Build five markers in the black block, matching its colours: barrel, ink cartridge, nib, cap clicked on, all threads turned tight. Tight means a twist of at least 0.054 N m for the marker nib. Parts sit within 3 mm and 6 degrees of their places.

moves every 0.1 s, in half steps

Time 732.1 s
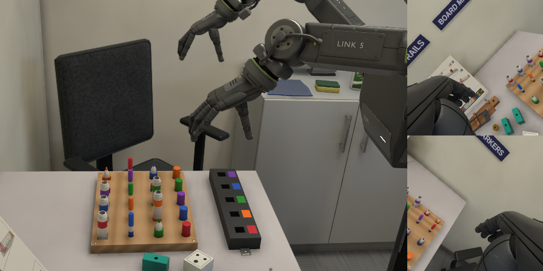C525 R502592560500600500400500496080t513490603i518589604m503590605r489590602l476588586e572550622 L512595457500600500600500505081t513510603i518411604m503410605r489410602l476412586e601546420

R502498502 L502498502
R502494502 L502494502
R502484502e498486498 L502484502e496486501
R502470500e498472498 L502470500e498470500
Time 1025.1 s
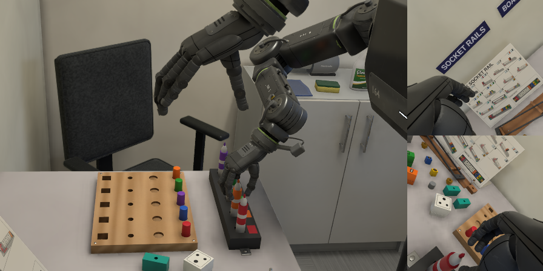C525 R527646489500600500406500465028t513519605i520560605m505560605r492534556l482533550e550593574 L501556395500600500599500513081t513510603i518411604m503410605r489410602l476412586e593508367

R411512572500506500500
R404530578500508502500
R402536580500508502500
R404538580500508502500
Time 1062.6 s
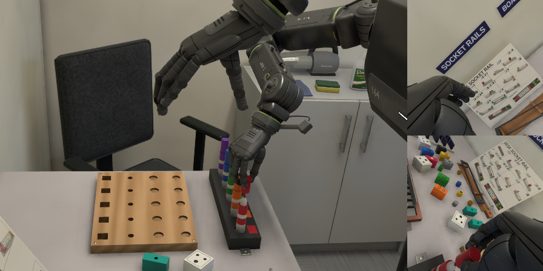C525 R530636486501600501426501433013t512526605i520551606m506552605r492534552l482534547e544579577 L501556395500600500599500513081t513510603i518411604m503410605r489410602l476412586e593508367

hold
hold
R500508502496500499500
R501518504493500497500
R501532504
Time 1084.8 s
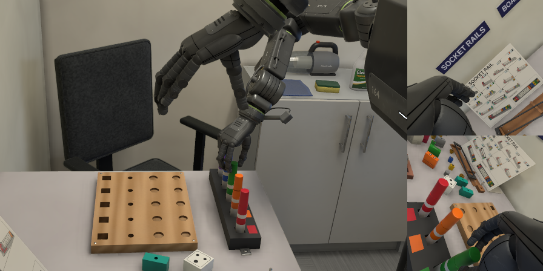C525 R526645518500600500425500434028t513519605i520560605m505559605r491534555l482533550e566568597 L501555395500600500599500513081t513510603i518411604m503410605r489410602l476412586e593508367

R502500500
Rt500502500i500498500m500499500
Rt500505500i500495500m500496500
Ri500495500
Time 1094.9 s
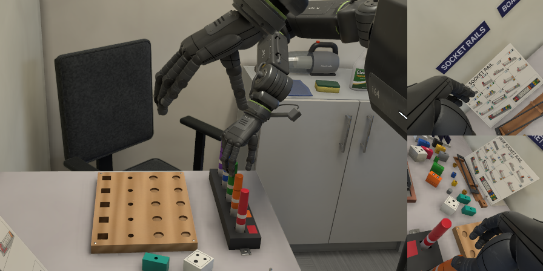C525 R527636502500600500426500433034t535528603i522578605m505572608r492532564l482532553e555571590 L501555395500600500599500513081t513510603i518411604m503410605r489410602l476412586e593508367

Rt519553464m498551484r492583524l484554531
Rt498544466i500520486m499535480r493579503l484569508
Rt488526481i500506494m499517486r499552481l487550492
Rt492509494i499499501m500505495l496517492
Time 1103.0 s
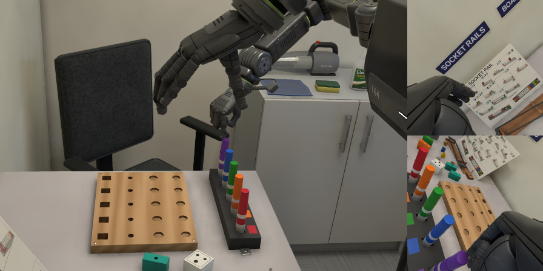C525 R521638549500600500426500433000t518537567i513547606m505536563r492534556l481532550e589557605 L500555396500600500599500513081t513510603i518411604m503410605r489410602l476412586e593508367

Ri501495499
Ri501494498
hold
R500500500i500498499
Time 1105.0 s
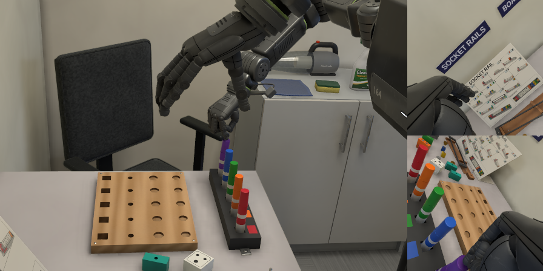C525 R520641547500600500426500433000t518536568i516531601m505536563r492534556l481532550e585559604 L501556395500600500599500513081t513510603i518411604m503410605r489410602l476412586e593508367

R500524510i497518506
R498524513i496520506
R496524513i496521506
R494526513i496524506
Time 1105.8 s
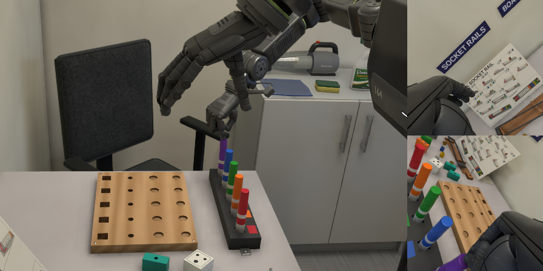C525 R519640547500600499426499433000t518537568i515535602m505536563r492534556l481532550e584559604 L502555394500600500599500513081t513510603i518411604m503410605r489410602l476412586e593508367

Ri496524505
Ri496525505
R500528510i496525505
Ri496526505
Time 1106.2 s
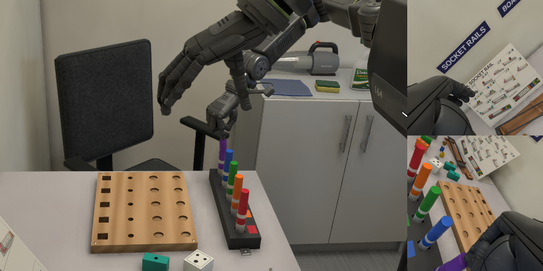C525 R519640547499600499426499433000t518537568i515536603m505536563r492534556l481532550e584559604 L502555395500600500599500513081t513510603i518411604m503410605r489410602l476412586e593508367

R502528510
Ri496526504
R504528511i496527504
Ri496527504
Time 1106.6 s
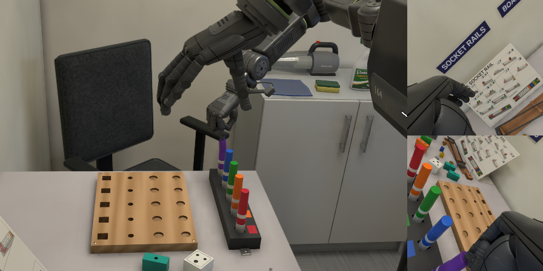C525 R519640548499600499426499433000t518537567i515539604m505536563r492534556l481532550e585559604 L502555395500600500599500513081t513510603i518411604m503410605r489410602l476412586e593508367

Ri496527504
R502530510i496526503
hold
hold
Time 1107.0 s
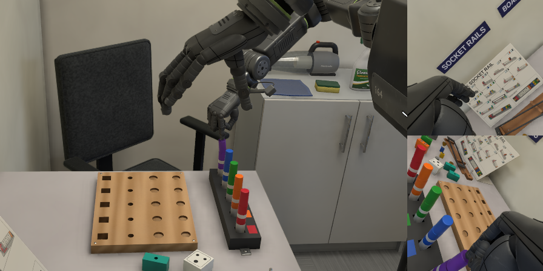C525 R519640548499600499426498433000t518537567i514541605m505536563r492534556l481532550e585558604 L502555395500600500599500513081t513510603i518411604m503410605r489410602l476412586e593508367

hold
R502528510495500505500
R506528511488500514500
R510528512483500519500i497523502
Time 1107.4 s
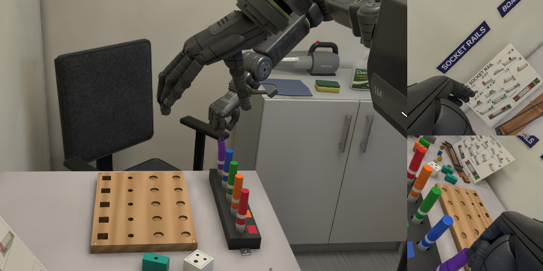C525 R520640548493600494426491433000t518537567i513552607m505536563r492534556l481532550e587558604 L501555395500600500599500513081t513510603i518411604m503410605r489410602l476412586e593508367

R511526514483500517500i497520501
R511520514490500512500i499509500
R508518513i499504500
R506516509i500499499
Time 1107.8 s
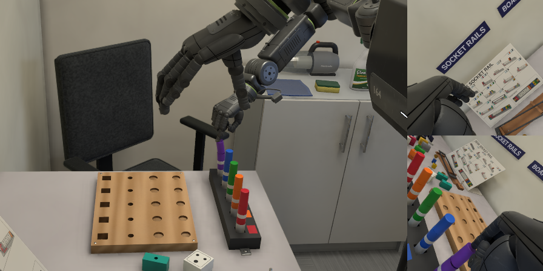C525 R521641549485598487428480434000t518537567i511561608m505536563r492534556l481532550e590557605 L501555395500600500599500513081t513510603i518411604m503410605r489410602l476412586e593508367

R505516507i500496499
Ri501493499
Ri501492499
Ri501489499
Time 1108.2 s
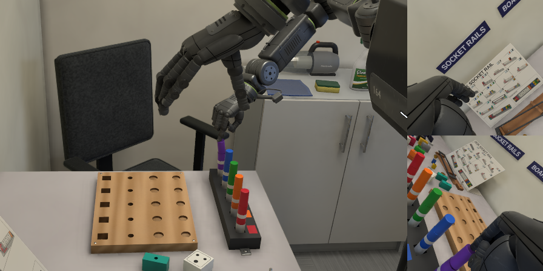C525 R521641549485598487428480434000t518537567i512556608m505536562r492534556l481532550e590557605 L501555395500600500599500513081t513510603i518411604m503410605r489410602l476412586e593508367

hold
Ri502489498
Ri502488497
Ri502487497
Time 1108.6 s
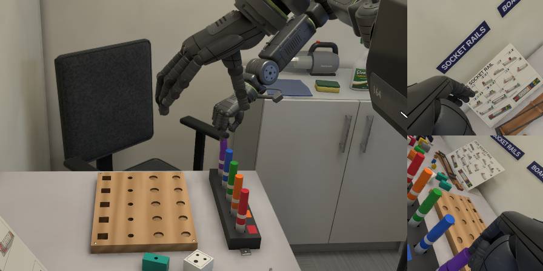C525 R521641549485598487428480434000t518537567i513549607m505536562r492534556l481532550e590556605 L501555395500600500599500513081t513510603i518411604m503410605r489410602l476412586e593508367

Ri502487497
Ri501491498
Ri501491497
Ri501494498
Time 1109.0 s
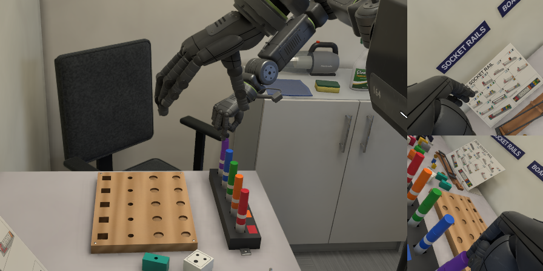C525 R521641549485598488428481434000t518537567i514543605m505536562r492534556l481532550e590556605 L501555395500600500599500513081t513510603i518411604m503410605r489410602l476412586e593508367

Ri501494498
hold
hold
Ri501494498
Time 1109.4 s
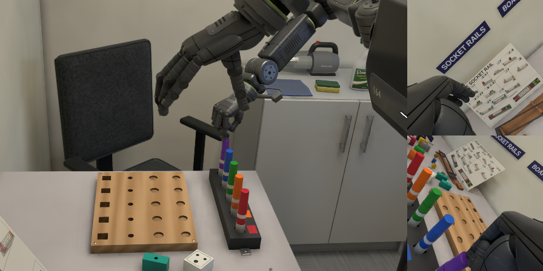C525 R521641549485598488428481434000t518537567i514542605m505536562r492534556l481532550e590556605 L501555395500600500599500513081t513510603i518411604m503410605r489410602l476412586e593508367

Ri501494497
hold
Ri501494498
Ri501494498
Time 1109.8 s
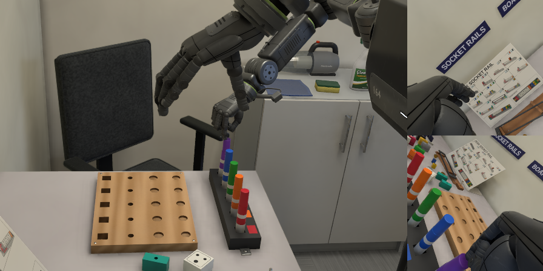C525 R521641549485598488428481434000t518537567i515538604m505536562r492534556l481532550e590556605 L501556395500600500599500513081t513510603i518411604m503410605r489410602l476412586e593508367

hold
hold
Ri500499499
hold
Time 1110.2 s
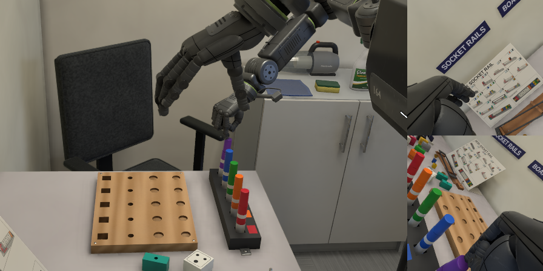C525 R521641549486598488427481434000t518537567i515536603m505536562r492534556l481532550e590556605 L501555395500600500599500513081t513510603i518411604m503410605r489410602l476412586e593508367

hold
hold
hold
hold
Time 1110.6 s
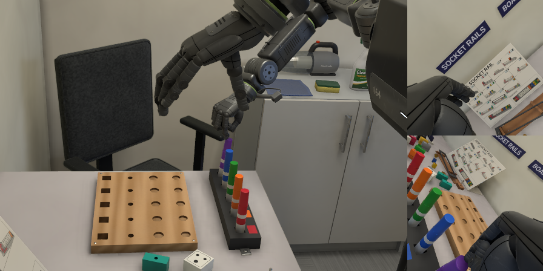C525 R521641549486598488427481434000t518537567i515535602m505536562r492534556l481532550e590557605 L501556395500600500599500513081t513510603i518411604m503410605r489410602l476412586e593508367

Ri500499500
hold
R505518507i500499500
R505512507i500499500
R505506505
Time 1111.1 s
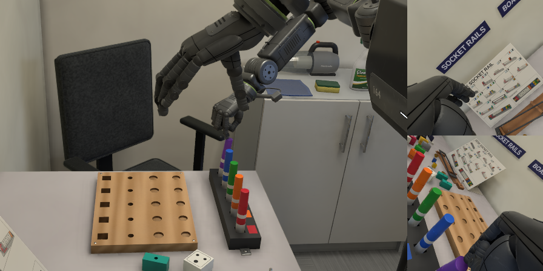C525 R521641549486598488427482434000t518537567i516534602m505536562r492534556l481532550e590556605 L501556395500600500599500513081t513510603i518411604m503410605r489410602l476412586e593508367

R505500503
R502494502502500498500i500499499
R502486498507500493500i500500499
R501480494512500486500i500501500
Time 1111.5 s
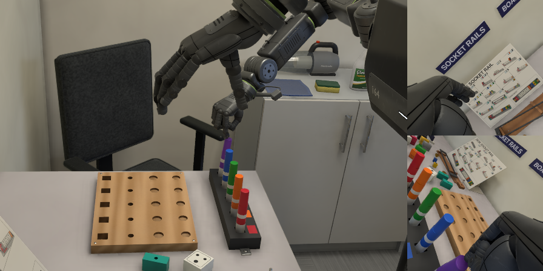C525 R521640550488599489427484433000t518537567i515536603m505536562r492534556l481532550e591556605 L500555395500600500599500513081t513510603i518411604m503410605r489410602l476412586e593508367

R503474491517500481500
R503474493519502479500i499504502
R501480496514502485500
R502490500i499503501
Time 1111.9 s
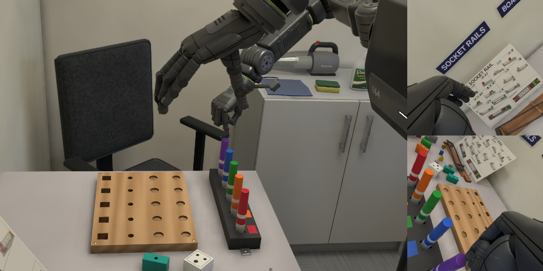C525 R522636549499600499426498433000t518537567i515539604m505536562r492534556l481532550e590556605 L501555395500600500599500513081t513510603i518411604m503410605r489410602l476412586e593508367

hold
hold
hold
hold
Ri500498500
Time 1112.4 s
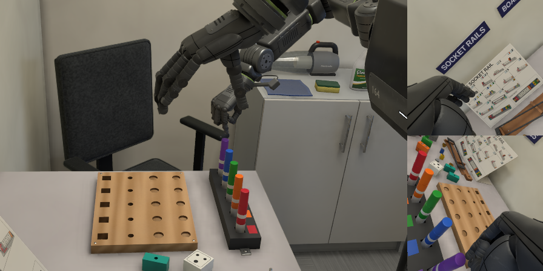C525 R522636549500600500426500433000t518537567i514540604m505536562r492534556l481532550e590556605 L501555395500600500599500513081t513510603i518411604m503410605r489410602l476412586e593508367

Rt500500503i500501501m500500501
Rt499498516i499515503m500501511
Rt497482533i500529504m499510529
Rt496463533i504539501m499535539
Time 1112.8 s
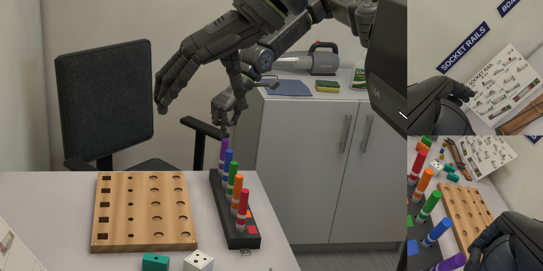C525 R522636549500600500426500433006t516530592i514558608m504540583r492534556l481532550e590556605 L501555395500600500599500513081t513510603i518411604m503410605r489410602l476412586e593508367

Rt496456520i504533498m500545531l501500500
Rt498470506i505524496m501541515
Rt499484499m501525502
Rt500494498m501512499
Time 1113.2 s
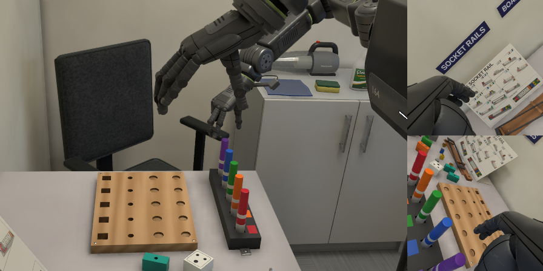C525 R522636549500600500426499433080t513492604i519587605m505587606r492534556l482532550e590556605 L501555395500600500599500513081t513510603i518411604m503410605r489410602l476412586e593508367

hold
Rt500501500i501499500m500500499
R502502500502490500500t499509501i501493501m500493500
R502506498502478500500t499515501i500488500m500488500
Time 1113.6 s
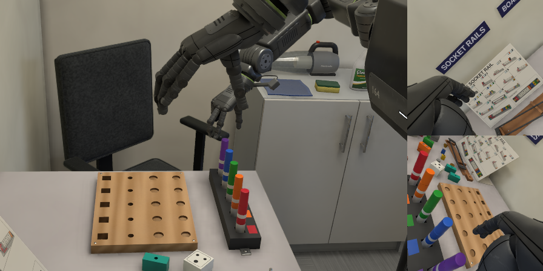C525 R522636549500600500426500432080t513493604i520584606m505587605r492534556l482532550e590556605 L501555395500600500599500513081t513510603i518411604m503410605r489410602l476412586e593508367

R502514498500466500500t500515500m500487500
R501524496500462500500t500512500m500488500
R501532496498460500500t500512500i500494499m500488500
R501536496500460500500t500508500i500489500m500488500
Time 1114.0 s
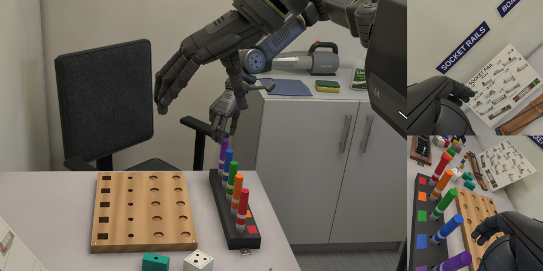C525 R522640549500600500442500419050t513510604i520574605m505572605r492534556l482532550e586558604 L501555395500600500599500513081t513510603i518411604m503410605r489410602l476412586e593508367

R502532498500458500500t500506500i500487500m500488500
R502524498500458500500t500504500i500490500m500495500
R502514500500466500500i500495500m500496500
Rt500503500i500497500
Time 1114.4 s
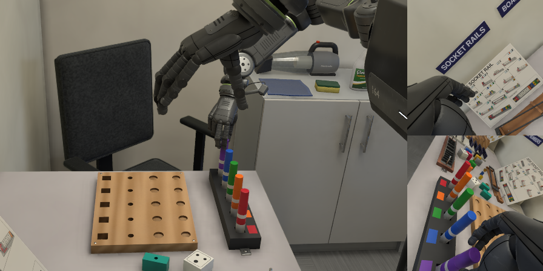C525 R521644548500600500463500407032t513516604i520561605m505562605r492534556l482532550e581560603 L501555395500600500599500513081t513510603i518411604m503410605r489410602l476412586e593508367

Rt500501500i500499500m500499500
Rt500505499i500497499m500497499r500500499l500501499
Rt500504500i500495500m500495500r499500500l500501500
Rt500509500i500490500m500490500r499500500
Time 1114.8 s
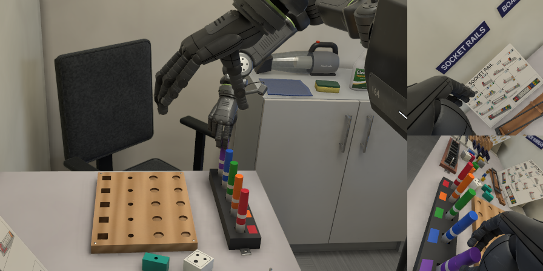C525 R522645548500600500466500406023t513521604i520557605m505557605r491534555l482533550e580561603 L501555395500600500599500513081t513510603i518411604m503410605r489410602l476412586e593508367

Rt500501500i500501500m500500501r500500501
Rt500507499i500498499m500498499r500500499l500500499
Rt500502500i500497500m500497500r501500500l500499500
Ri500497500
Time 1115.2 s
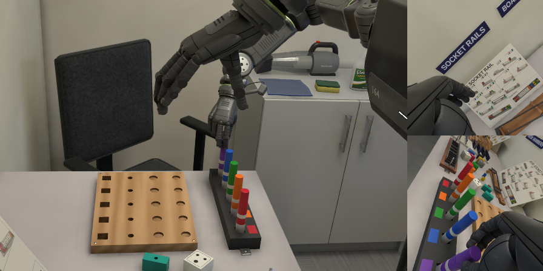C525 R521645548500600500466500406016t513526604i520554605m505554605r491534555l482533549e580561603 L501555395500600500599500513081t513510603i518411604m503410605r489410602l476412586e593508367

Rt500497501i500502501
Rt501504499i500501500m500501499
Rt501509497i500498499m500500498r500500498l501501498
Rt501507498i500498499m500501499
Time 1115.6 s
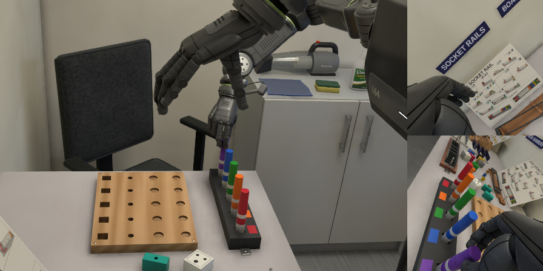C525 R522645548500600500466500406014t513526604i520554605m505553605r492534555l482533550e580561603 L501555395500600500599500513081t513510603i518411604m503410605r489410602l476412586e593508367

R502496500t500504499i500498499m500498499r500500497
R502492500i499497500m500496500l500500498
R502490500t500505499i499496499m500496499r500500498l500500498
Rt500506498r500500498
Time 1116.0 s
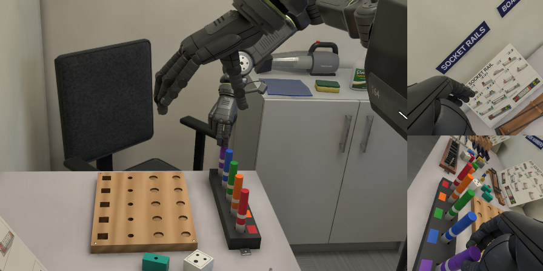C525 R522644548500600500466500406013t513527604i520553605m505552605r492534552l482533547e581560603 L501555395500600500599500513081t513510603i518411604m503410605r489410602l476412586e593508367

Rt500507498r499500498l500500498
Rt500508498r499500498
Rm500497499r500500498l500501498
Rr500501498
R502500498500502502500t501509498i500495499m500496499l500501498
R502504498500512502500t501510497m500495498r500501499
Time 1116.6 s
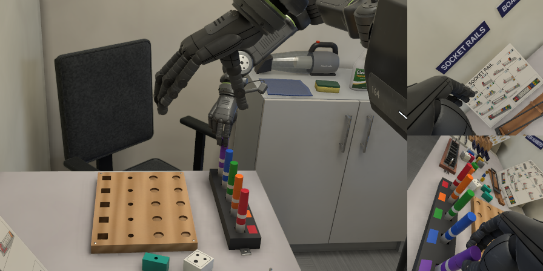C525 R521644548500600500466500406013t513527604i520553605m505552605r492534549l482534544e581560603 L501555395500600500599500513081t513510603i518411604m503410605r489410602l476412586e593508367

R504508499500526500500m500494498r500501499l500501499
R504508499500546500500t501511497i499494499r500501499
R504504501500562500500
R502500500500572500500t503512496m499493497r500501499
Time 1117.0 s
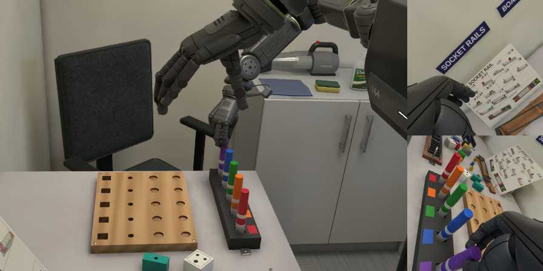C525 R522645549500600501445501416012t511527604i520552605m506552605r492535548l482535543e583560604 L501555395500600500599500513081t513510603i518411604m503410605r489410602l476412586e593508367

R504500497500576500500t504514496i499494498m499492497
R502500498500578500500t505513496
R502500498500586502500t506513496i498494498
R500500498500600502500
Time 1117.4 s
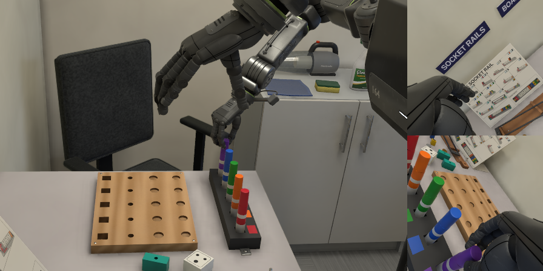C525 R522645548502600501414502448011t510528604i521551605m505552605r492536547l482535543e585559604 L501555395500600500599500513081t513510603i518411604m503410605r489410602l476412586e593508367

R498498498499610504500
R496496501499604504500
R498496500499590504500t505509497i499497499m500495498
R500498502500572502500t503502500i500501500m500498499
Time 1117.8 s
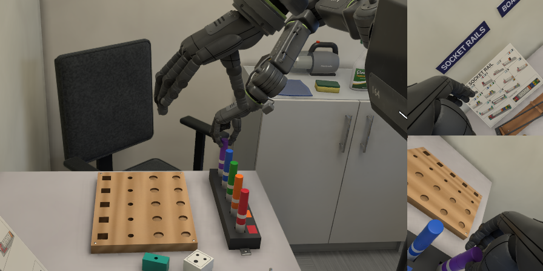C525 R522645548500600499400500505011t508528604i520552605m505551605r492536547l482535543e580562603 L501555395500600500599500513081t513510603i518411604m503410605r489410602l476412586e593508367

R502498500502556502500t501499500m500501500
R502498500502540500500t501498500i500500499m500503500e463512488
R502498500502528500500t501498500i500501500m500504501
Rt501497500i500502500m500504500
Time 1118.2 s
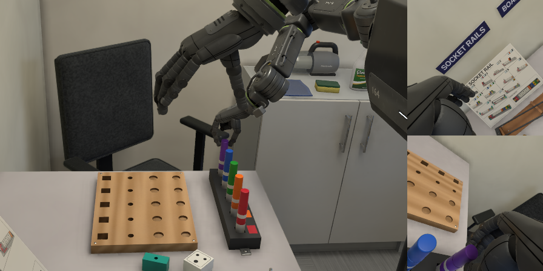C525 R521645548500600500405500532015t509526604i520553605m505554605r492536547l482535543e575565601 L501555395500600500599500513081t513510603i518411604m503410605r489410602l476412586e593508367

Rt502494500i500506500m500506500r500500501l500500501
Rt502494500r500499504l500498504
Ri500504500r500499503l500499503
Rt502497501r500498505l501498504
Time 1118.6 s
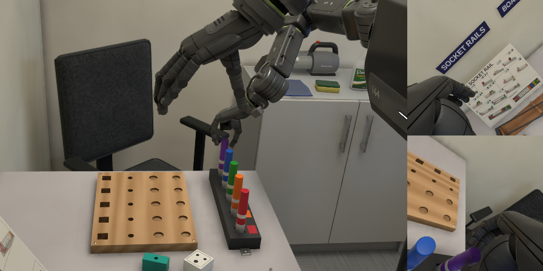C525 R522645548500600500406500535026t511520604i520559605m505559605r492535550l482534546e574565600 L501555395500600500599500513081t513510603i518411604m503410605r489410602l476412586e593508367

Rr500500503l500500502
Rr500501503
Rr500500502l500500501
Rl500500501
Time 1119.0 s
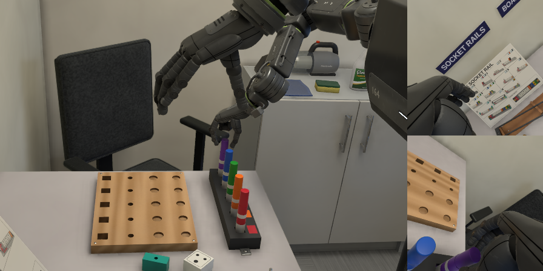C525 R521645548500600500406500535028t512518605i520559605m505559605r492535554l482534548e574565600 L501555395500600500599500513081t513510603i518411604m503410605r489410602l476412586e593508367

Rr500499502l501499502
Rl500500501
Rl501499501
Rl500500501
R502498500500484500500
